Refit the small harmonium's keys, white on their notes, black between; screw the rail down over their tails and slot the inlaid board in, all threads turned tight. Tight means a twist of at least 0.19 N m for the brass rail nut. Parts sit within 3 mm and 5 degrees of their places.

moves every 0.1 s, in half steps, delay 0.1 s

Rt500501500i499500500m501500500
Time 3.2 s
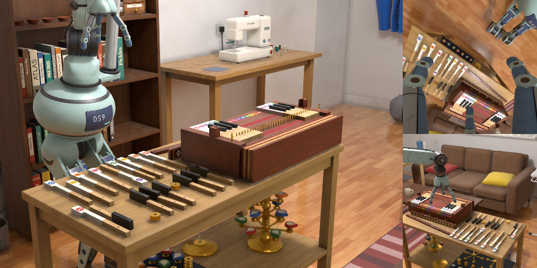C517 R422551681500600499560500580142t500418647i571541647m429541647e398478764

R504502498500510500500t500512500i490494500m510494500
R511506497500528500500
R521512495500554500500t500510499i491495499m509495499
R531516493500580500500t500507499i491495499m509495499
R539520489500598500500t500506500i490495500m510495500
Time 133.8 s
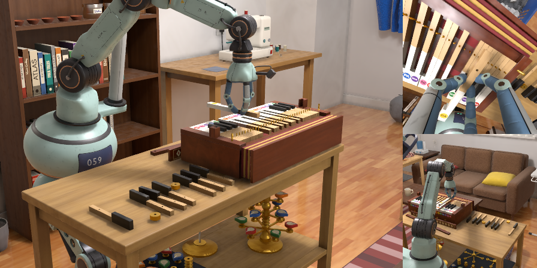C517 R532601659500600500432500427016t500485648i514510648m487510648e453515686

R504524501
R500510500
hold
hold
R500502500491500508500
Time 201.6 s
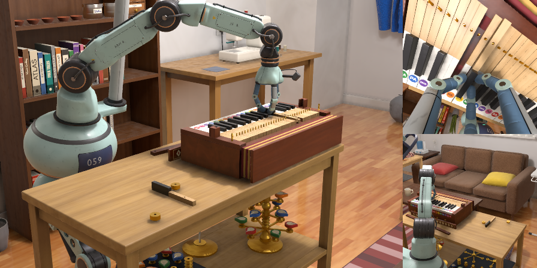C517 R557610700501600503432503427020t500483648i515511647m485511646e471531702

Rt500493499i505501500m494501500
Rt500497499i502499500m498500500
Rm501498500
R501500501t500501500i499499500
Rm501499500
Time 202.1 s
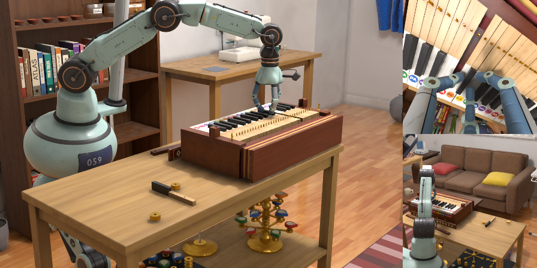C517 R557610700501600503432503427027t500478646i519511647m482511646e471531702

R500500503
R501500501
hold
hold
R500500500
R500488500t500499500i501500500m498501500
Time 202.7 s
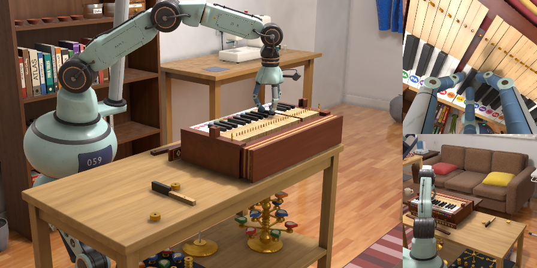C517 R557610701501600503432503427026t500479647i518511647m482511646e471531702

R499468499
R483454483
R459452453
R438460426
R425480409
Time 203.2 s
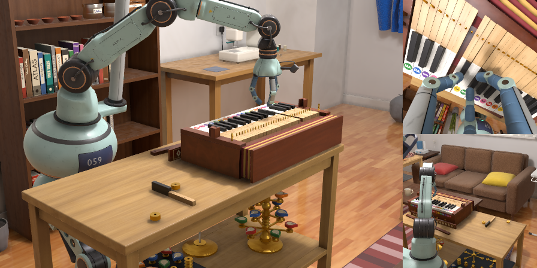C517 R553602696501600503432503427029t500478647i519511647m480512646e466525700

R418494403499500501500
R418500403
R418500400
R419500401
R419500404499500501500
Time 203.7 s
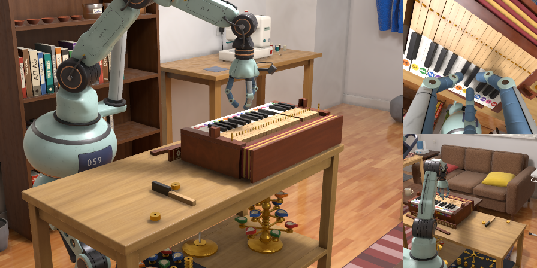C517 R531599670501600503432503427029t500478647i519511647m480512647e450511690

R419500404
R418500403
R418500403
R418500403497500503500
R419500401
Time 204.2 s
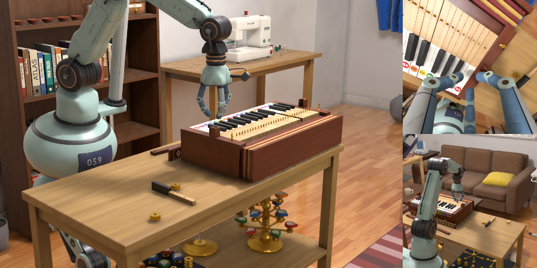C517 R508600644501600503432503427029t500478647i519511647m480512647e437505683

R419500401497500500500
R419504404
R421514405
R421526405
R425544409
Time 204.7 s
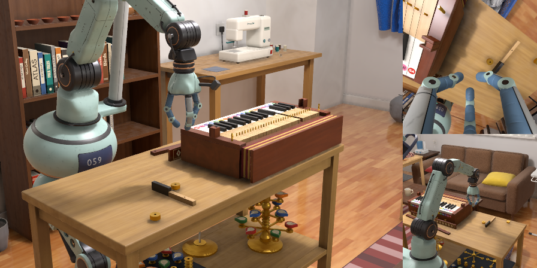C517 R486601617501600501432502427029t500478647i519511647m480512647e430505675

R433566419497500503500
R450584436
R465600455
R479594476
R492570491
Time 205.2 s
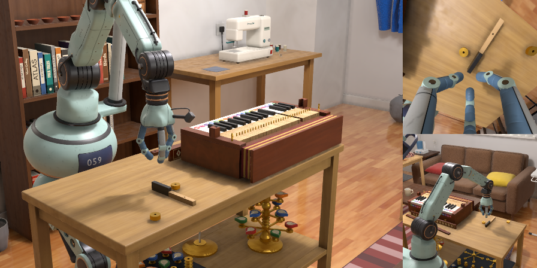C517 R469620598500600501432500427029t500478647i519511647m480512647e430513661

R499542499
hold
R501504501499500499500
hold
hold
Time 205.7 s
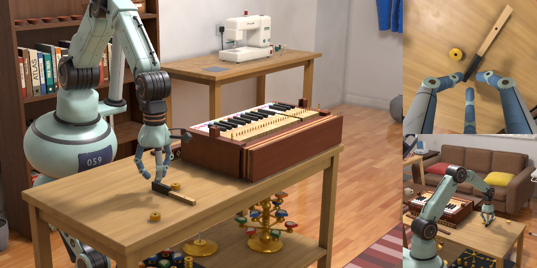C517 R468631596500600500432500427029t500478647i519511647m480512647e432517657

R500510500
R503522500
R503528500
R500526500
R499516501
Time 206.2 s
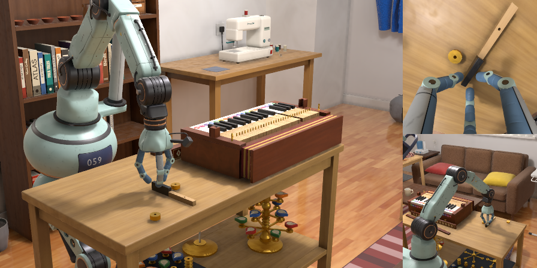C517 R469634596500600500432500427029t500478647i519511647m480512647e433519656

hold
hold
Rt500509500i494497500m506496500
Rt500511500
hold
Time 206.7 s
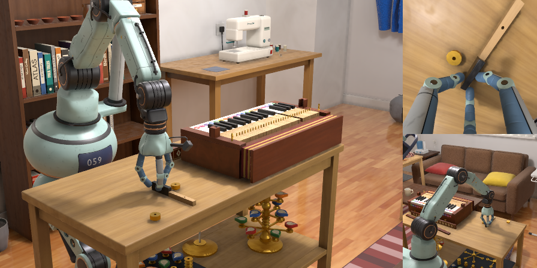C517 R468636597500600500432500427020t500484647i516510647m484510647e433520655

Rt500508499i496497499m505497500
Rt500511497i495495498m506495499
Rt500513495i494493496m508493497
Rt500515493i494490496m508490496
Rt500515491i494488494m508488494
Rt500516489i493486493m506486493
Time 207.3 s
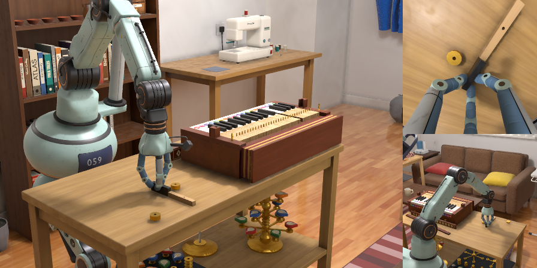C517 R468636597500600500432500427015t500487648i514510647m487510648e433520655

hold
hold
hold
R500482500
R500462500
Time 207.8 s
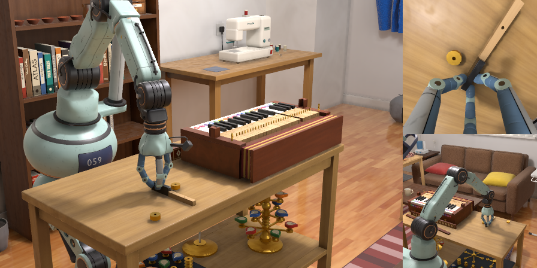C517 R468636597500600500432500427014t500485647i513508646m488508646e433520655

R504432504500502500500
R509408511
R521394527
R534396546501500501500
R549410565
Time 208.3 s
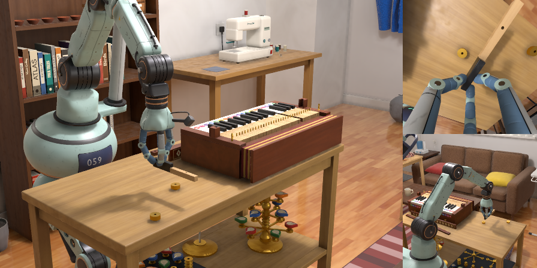C517 R471617599501600499431500428014t500485647i513508646m488508646e430511664

R561428579
R569448588503500503500
R573460595
R575474596
R578484599503498500500
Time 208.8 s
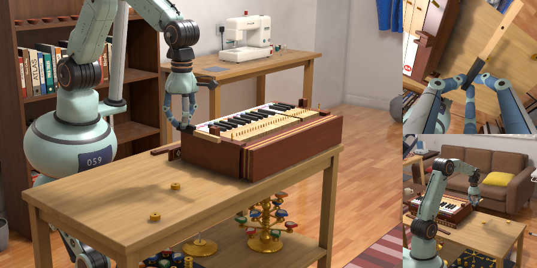C517 R488598621499600501431499428014t500485647i513508646m488508646e430504677

R576492598
R576494598501500501500
R578496602
R578496599503500500500
R576496598504500501500
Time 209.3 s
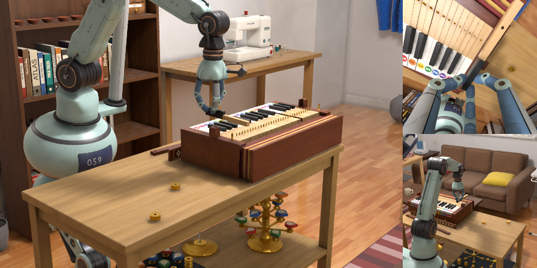C517 R509596648498600501431499427014t500485647i513508646m488508646e438504685

R577496600
R577496600503500500500
R577496600503500500500
R578496599
R578496599503500500500
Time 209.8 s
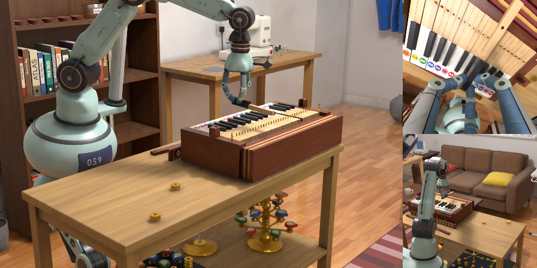C517 R530594675496600503432500427014t500485647i513508646m488508646e450511692

R578496599
R578498599501500501500
R573510595
R561524581503500500500
R540536552
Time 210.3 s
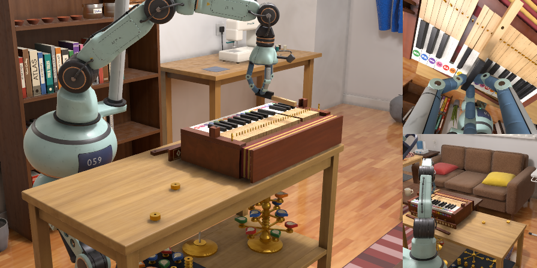C517 R551594702495600504432500427014t500485647i513508646m488508646e468527703

R518540522
R504526504
R500508500
hold
hold
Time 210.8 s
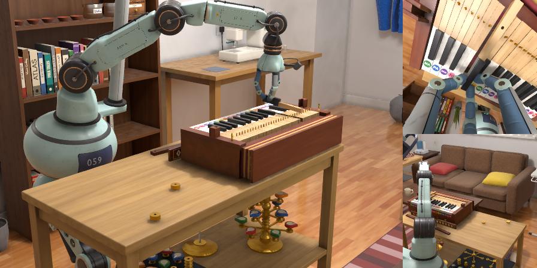C517 R557601709495600506432501427014t500485647i513508646m488508646e473534706

R501506499501502496500
R500512500503504494500
R497514500
R500514500
R503512500
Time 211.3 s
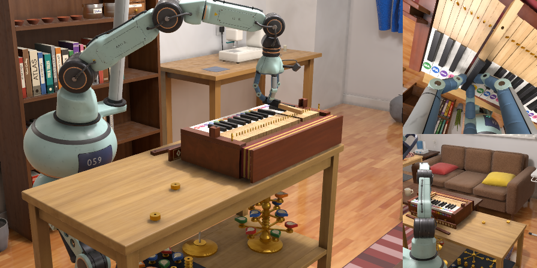C517 R557603709498600507430503428014t500485647i513508646m488508646e472532705

R500512500
R497510500500502500500
R500508500
R500508500500498500500
R500510500500494500500
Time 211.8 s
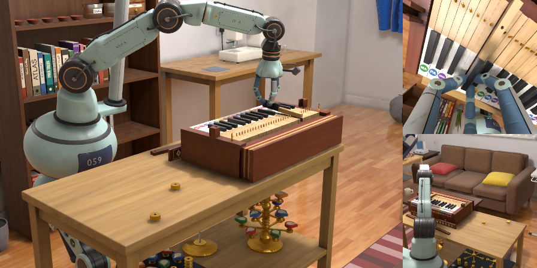C517 R557606709498600507430503429014t500485647i513508646m488508646e472533705

R499516499496496496500
R497522500492498491500
R497514500
hold
hold
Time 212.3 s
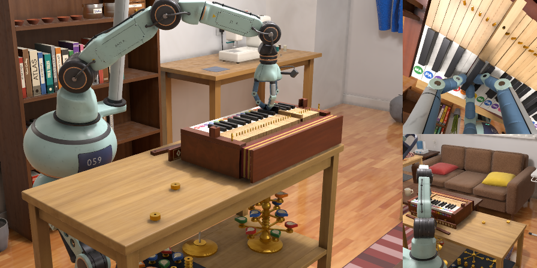C517 R556610709502600503432504427014t500485647i512508646m488508646e470530706

Rt500503500i501500501m499500501
Rt500501500m499500500
Rt500499500i501500500m499500500
Rt500498499i503501500m497501500
Rt500497499i504502500m496502500
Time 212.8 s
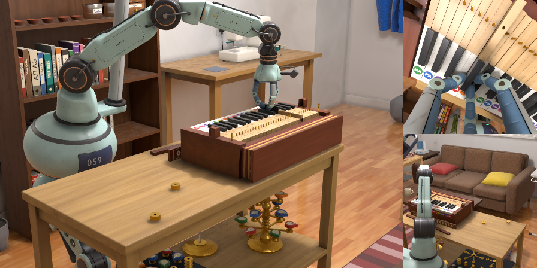C517 R557610709502600503432504427016t500483648i513509646m487509646e470530706

hold
Ri502501500m498501500
Rt500499500
hold
R501500501
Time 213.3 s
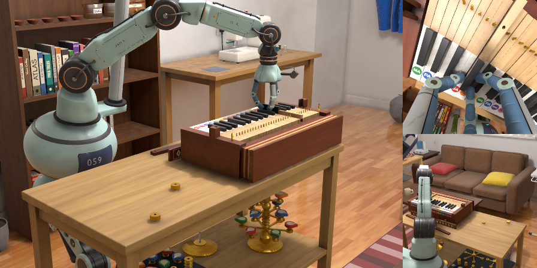C517 R557610709502600503432504427024t500480647i516511646m484511646e471530706

hold
Rt500499500
Rm499500500
Ri501500500
Rm499500500
hold
R501500501
R502500504i501500501
R503500505
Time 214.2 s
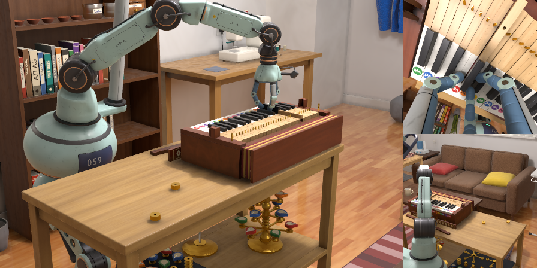C517 R557610709502600503432504427026t500479647i517511646m483511646e471530706

Rm499500500
R503500503
hold
Ri500499499
R500500500i500498499
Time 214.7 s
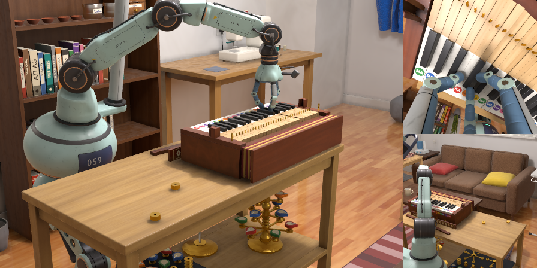C517 R557610710502600503432503427027t500479647i518512647m482511646e471531706

R499500499
R496500496
Ri500498500
Ri500499500
hold
Ri500501500
R499498499
R496480496500498500500
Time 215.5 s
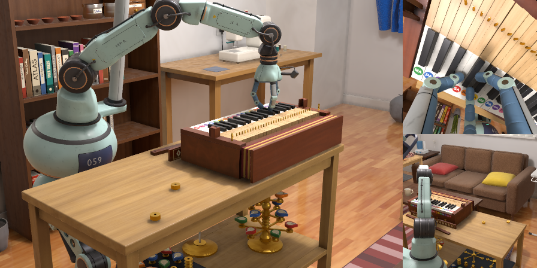C517 R557610710502600503432504427026t500479647i518510646m482511646e471530706

R485464490500492500500
R449464468499476499500
R412474446499460499500
R390482434499452499500
R384486432499448501500
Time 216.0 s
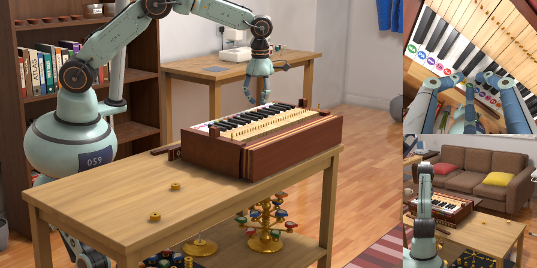C517 R546604703502600503446503416027t500479647i518511646m482511646e461518702

R383488430499446501500
R386488430499448501500
R384488429499448501500
R386488430499448501500
R386488430497446503500
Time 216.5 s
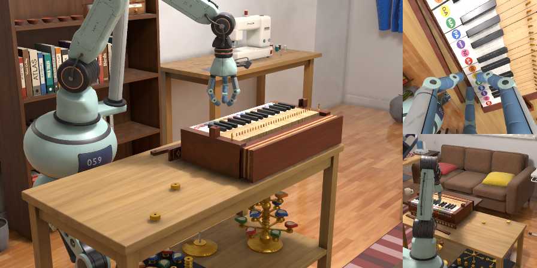C517 R515600685502600502492502400027t500479647i518511646m482511646e436500696

R386488430497446503500
R386488430499448501500
R387490431499448501500
R390490431497448503500
R396492434497452503500
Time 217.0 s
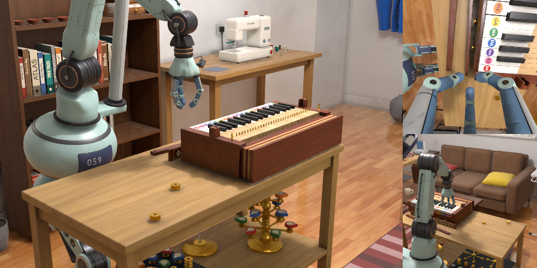C517 R483597666502600501540500409027t500479647i518511646m482511646e414492697

R422502452499464501500
R450510469499476501500
R478508483
hold
hold
